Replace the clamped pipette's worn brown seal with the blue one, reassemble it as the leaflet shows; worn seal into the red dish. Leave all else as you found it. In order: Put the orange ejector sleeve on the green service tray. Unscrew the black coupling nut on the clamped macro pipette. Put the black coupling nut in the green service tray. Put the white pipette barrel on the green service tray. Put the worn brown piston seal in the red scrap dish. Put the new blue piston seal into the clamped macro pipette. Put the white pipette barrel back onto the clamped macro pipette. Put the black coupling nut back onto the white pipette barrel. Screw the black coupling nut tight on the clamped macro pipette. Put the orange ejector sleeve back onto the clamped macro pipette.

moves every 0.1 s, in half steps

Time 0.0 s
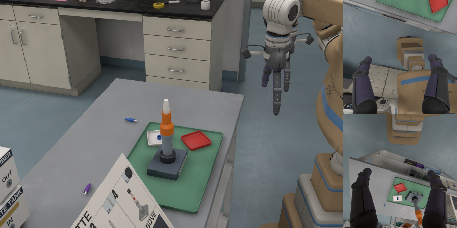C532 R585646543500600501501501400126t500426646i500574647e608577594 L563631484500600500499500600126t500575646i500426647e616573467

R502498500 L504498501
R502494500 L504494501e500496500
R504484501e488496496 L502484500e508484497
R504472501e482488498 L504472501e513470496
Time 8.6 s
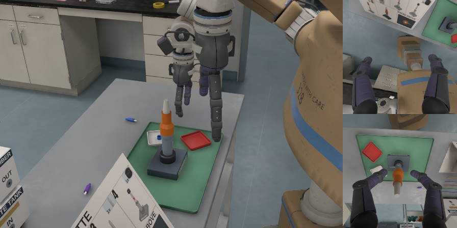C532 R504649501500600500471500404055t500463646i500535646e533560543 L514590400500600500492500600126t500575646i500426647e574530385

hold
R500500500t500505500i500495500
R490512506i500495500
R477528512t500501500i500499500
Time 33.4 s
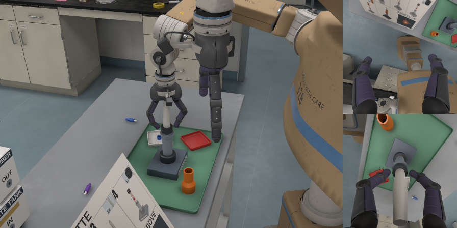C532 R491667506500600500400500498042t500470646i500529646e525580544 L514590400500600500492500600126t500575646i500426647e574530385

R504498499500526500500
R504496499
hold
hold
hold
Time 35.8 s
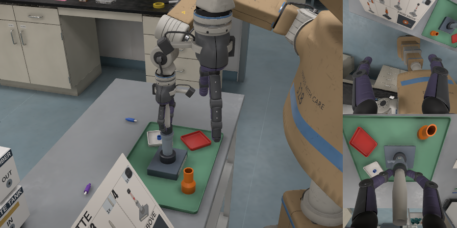C532 R491667506500600500478500402029t500476646i500522646e526575542 L514590400500600500492500600126t500575646i500426647e574530385

R504496499500386500500
R503496497500388500500
R503496497501388502500e497506499
R504496499501386502500
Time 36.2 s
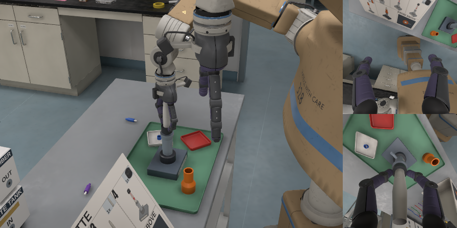C532 R491667506500600500556500417029t500476646i500522646e526573541 L514590400500600500492500600126t500575646i500426647e574530385

R504498499500386500500e497506499
R503496497500386500500
R503496497500388500500e499502498
R503496497500388500500
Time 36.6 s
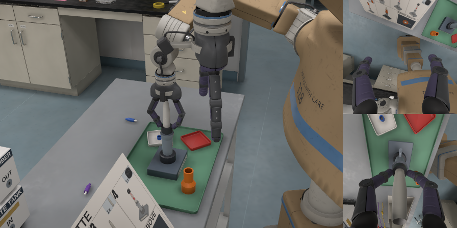C532 R491667506500600500599500485029t500476646i500522646e526573541 L513590400500600500492500600126t500575646i500426647e574530385

R504498499500388500500e497506499
R504496499498388501500
R504496499498386501500e497506499
R503496497501386502500
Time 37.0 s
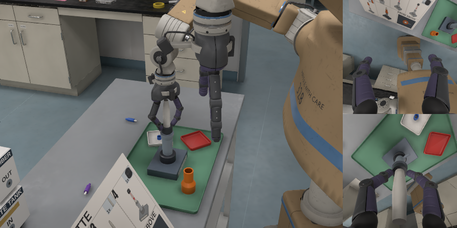C532 R491667506500600500578500562029t500476646i500523646e526573541 L513590400500600500492500600126t500575646i500426647e574530385

R503496497501386502500e499502496
R504496499501388502500
R504498499500390500500e497506499
R504496499500388500500
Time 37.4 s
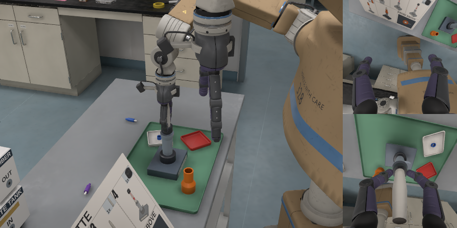C532 R491667506500600500507500600029t500477646i500523646e526573541 L514590400500600500492500600126t500575646i500426647e574530385

R504496499500388500500
R504496499500388500500
R503496497500388500500
R504496499500412500500
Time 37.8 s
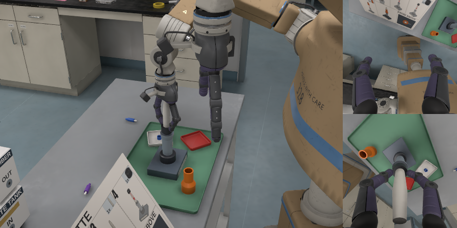C532 R491667506500600500431500573029t500477646i500523646e527570539 L514590400500600500492500600126t500575646i500426647e574530385

R504496499500456500500
hold
hold
R504498499500504500500t500508497i500488496
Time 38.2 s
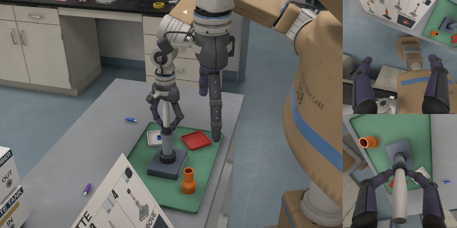C532 R491667506500600500419500558029t500477646i500523646e527569539 L514590400500600500492500600126t500575646i500426647e574530385

R504498499500512500500t500503499i500496499
R504496499500546500500t500499500i500501500
R502496499500584500500t500496500i500503500
R502498499500606500500t500495500i500504500
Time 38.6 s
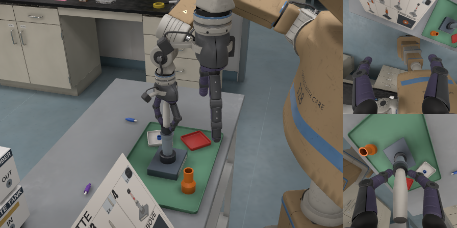C532 R491667506501600500441500581034t500475646i500526647e527571540 L514590400500600500492500600126t500575646i500426647e574530385

R502498499500612500500t500494500i500505500
R504498499500612500500i500503500
R504498499502610499500t500498500
R504496499502612499500
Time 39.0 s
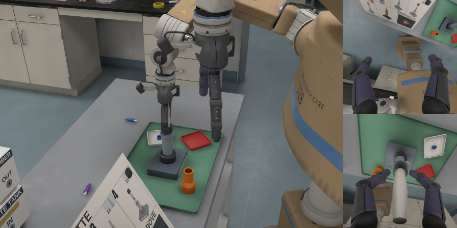C532 R492667506500600500520500598043t500470646i500530647e526575542 L514590400500600500492500600126t500575646i500426647e574530385

R502496499500612500500
R502498499500614500500
R502498499500612500500e496506495
R504498499502612499500e499494492
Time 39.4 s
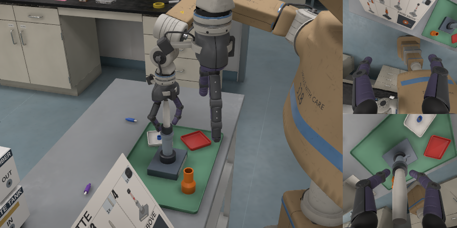C532 R491667506500600500585500552043t500470646i500530647e525578544 L514590400500600500492500600126t500575646i500426647e574530385

R504496499502612499500
R504496499500614500500e498502494
R504496499500614500500
R503496497500614500500e498500494
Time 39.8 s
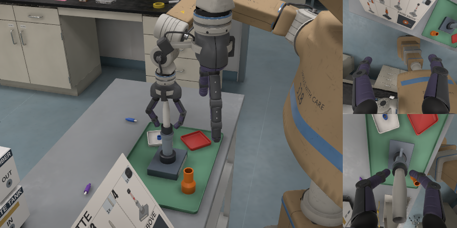C532 R491667506500600500596500473043t500470646i500530647e525578544 L514590400500600500492500600126t500575646i500426647e574530385

R504498499500612500500
R502498499500612500500e498500494
R502498499499612498500e500496494
R502496499499612498500e499494492
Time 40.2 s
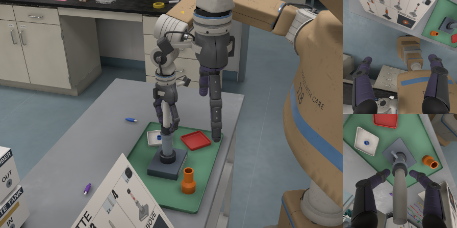C532 R491667506500600500546500411043t500470646i500530647e525578543 L514590400500600500492500600126t500575646i500426647e574530385

R504496499500612500500
R504496499500614500500e497506497
R504498499500612500500e500496494
R502498499500612500500
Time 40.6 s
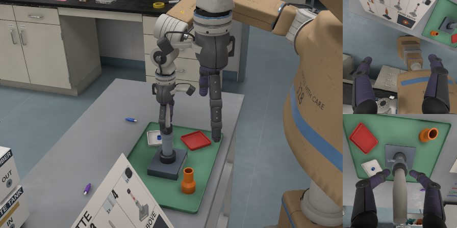C532 R491667506500600500467500406043t500470646i500530647e525578543 L514590400500600500492500600126t500575646i500426647e574530385

R504498499500614500500e498500494
R504498499500612500500
R502496499500612500500e499502496
R502498499499612498500e499502496
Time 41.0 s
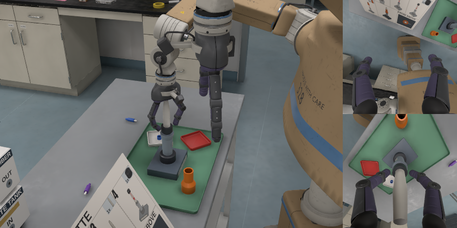C532 R491667506500600500408500461043t500470646i500530647e525578543 L514590400500600500492500600126t500575646i500426647e574530385

R502496499500604500500
R504496499500568500500
hold
R504498499500504500500
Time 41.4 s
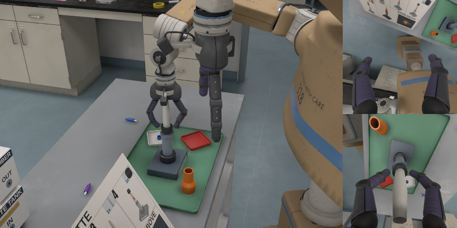C532 R491667506500600500400500510043t500470646i500530647e525579544 L514590400500600500492500600126t500575646i500426647e574530385

hold
hold
Rt500505500i500495500
R502496499
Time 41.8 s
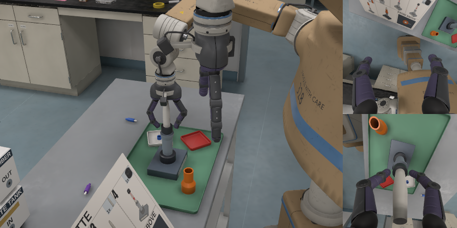C532 R491667506500600500401500510039t500472646i500528647e525579544 L514590400500600500492500600126t500575646i500426647e574530385

Rt500505500i500495500
Rt500505500i500495500
Rt500505500i500495500
Rt500501499i500497499
Rt500505498i500491497
Rt500509497i500485495
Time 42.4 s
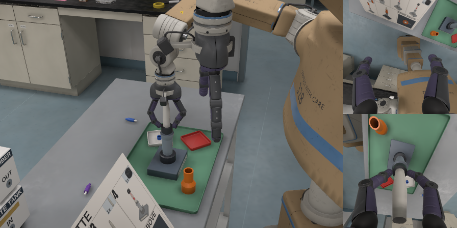C532 R491667506500600500401500510032t500475646i500524647e525579544 L514590400500600500492500600126t500575646i500426647e574530385

R504498499500492500500t500511497i500484495
R504496499500454500500t500512497
R504496499501412502500i500484495e501486491
R504498499501392502500
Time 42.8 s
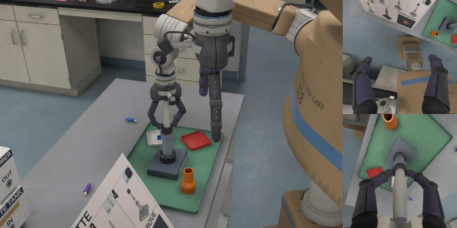C532 R491667506500600500405500468030t500477646i500523646e525578543 L514590400500600500492500600126t500575646i500426647e574530385

R503498497500388500500e501482487
R503496497500388500500
R503496497500388500500
R503498497500390500500
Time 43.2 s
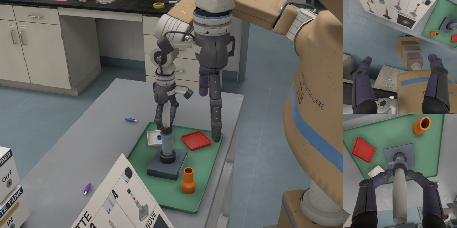C532 R491667506500600500458500409030t500476646i500523646e526574542 L514590400500600500492500600126t500575646i500426647e574530385

R504498499498388501500
R504498499498386501500
R503498497501388502500e499502496
R503498497501388502500
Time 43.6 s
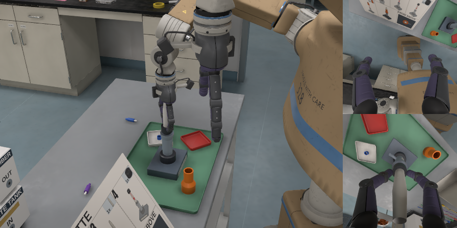C532 R491667506500600500538500408030t500476646i500523646e526573541 L514590400500600500492500600126t500575646i500426647e574530385

R504498499500390500500e497508499
R504498499500386500500
R504498499500386500500e497506497
R503498497501386502500
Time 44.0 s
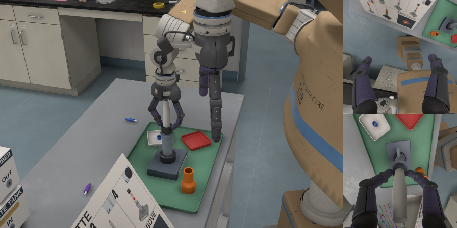C532 R491667506500600500590500456030t500476646i500523646e526573541 L513590400500600500492500600126t500575646i500426647e574530385

R504498499501388502500e497506499
R504498499500388500500
R504498499500388500500e497504497
R504498499500388500500
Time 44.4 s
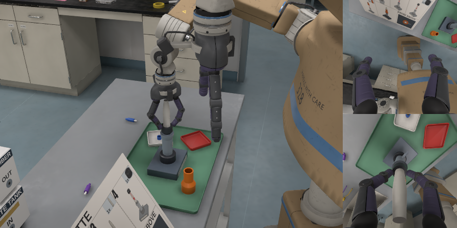C532 R491667506500600500589500545030t500476646i500523646e526573541 L514590400500600500492500600126t500575646i500426647e574530385

R504498499500388500500e497506499
R504498499501386502500
R504498499501388502500e497506499
R504498499500388500500
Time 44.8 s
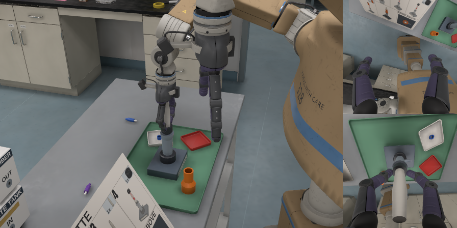C532 R492667506500600500528500596030t500476646i500523646e526573541 L514590400500600500492500600126t500575646i500426647e574530385

R502498499500386500500e497506497
R501498497500386500500
R504498499500388500500
R504498499500388500500
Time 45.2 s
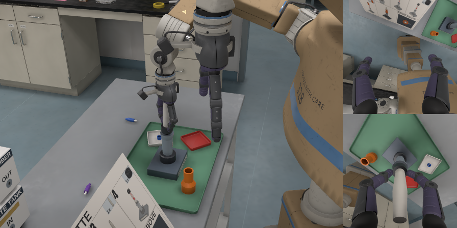C532 R492667506500600500448500585030t500476646i500523646e526572540 L514590400500600500492500600126t500575646i500426647e574530385

R504498499500396500500
R502496499498434501500
R502494499498474501500
hold
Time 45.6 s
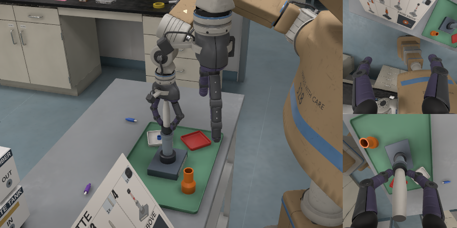C532 R491667506500600500419500558030t500476646i500523646e527570540 L514590400500600500492500600126t500575646i500426647e574530385

R504492499
R504490499
R502488499
R502490499
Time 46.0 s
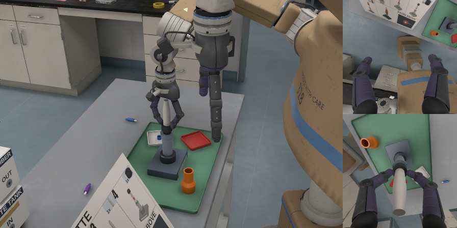C532 R491665506500600499419500558030t500476646i500523646e527569540 L514590400500600500492500600126t500575646i500426647e574530385

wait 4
R504498499
hold
hold
R504490499
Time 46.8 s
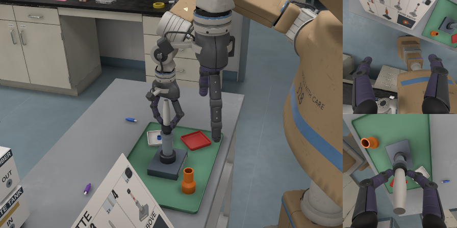C532 R492665506500600500419500558030t500476646i500523646e528569540 L514590400500600500492500600126t500575646i500426647e574530385

R504482499501504502500
R503466501501524502500
R503450501502548499500
R502430499499574498500
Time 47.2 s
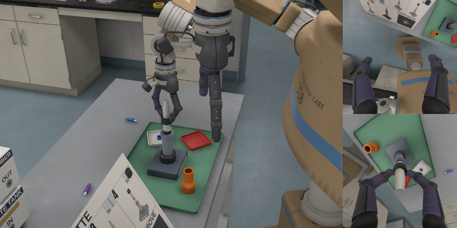C532 R492657506500600500435500576030t500477646i500523646e529566541 L514590400500600500492500600126t500575646i500426647e574530385

R503418497499590498500
R504412499502598499500
R504412499502600499500e519462484
R511424500500594500500e522460485
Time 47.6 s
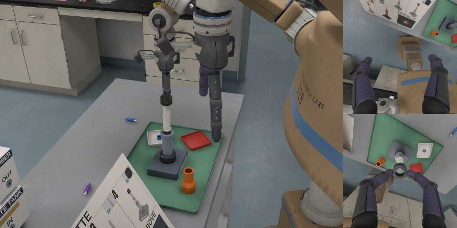C532 R492642506500600500491500600030t500477646i500523646e533559541 L514590400500600500492500600126t500575646i500426647e574530385

R520438501499592498500e525460492
R539464506501588497500e523472510
R558486509501590497500e525484529
R567504512500594500500e522500543
